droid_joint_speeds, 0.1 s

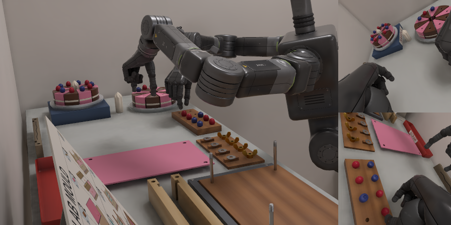R joints 98 17 -77 99 91 -65 0, 442 94 924, 0 0 -100, 15 99 0, 16, tips 15 25 124, 15 69 125, 7 44 74, -10 40 66, -21 39 59. L joints 112 63 -79 105 93 -74 15, 516 258 1012, 0 0 -100, -87 49 0, 53, tips 15 -1 124, 15 -93 125, 6 -44 74, -10 -40 66, -21 -39 59. Torso joints 187. Base. Camera -24 1548 1337, 32 -90 -28, -95 -32 -7

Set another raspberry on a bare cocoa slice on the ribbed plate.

[-0.07, 0.01, -0.04, 0.03, -0.08, 0.05, 0.01, 0.84, 0.000, 0.000, 0.000, 0.000, 0.000, 0.000, 0.000, 0.000, 0.000, 0.000, 0.000, 0.000, 0.000, 0.000, 0.000, 0.00, 0.00, 0.00, 0.00, 0.00, 0.00, 0.00, 0.45, 0.000, 0.000, 0.000, 0.000, 0.000, 0.000, 0.000, 0.000, 0.000, 0.000, 0.000, 0.000, 0.000, 0.000, 0.000, 0.000, 0.000, 0.000, 0.00]
